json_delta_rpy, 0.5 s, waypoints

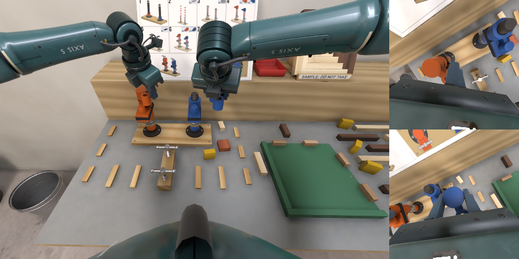R 536 -67 238, 57 -15 -81, -26 -97 -1, 43. L 580 135 210, 30 -8 -95, -67 -72 -15, 0. Base. Head 0 44. Camera 112 0 500, 72 0 -69, 0 -100 0

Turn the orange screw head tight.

{"right": {"position": {"x": -0.5, "y": 0.0, "z": 1.1}, "rotation": {"roll": -0.3, "pitch": -0.1, "yaw": -0.6}, "grip": 0.31}, "left": {"position": {"x": -17.7, "y": 23.1, "z": 0.1}, "rotation": {"roll": -0.1, "pitch": 0.3, "yaw": 0.0}}, "base": {"forward": 0.0, "left": 0.4, "turn_left": 0.0}, "head": {"pan": -0.2, "tilt": 0.0}}
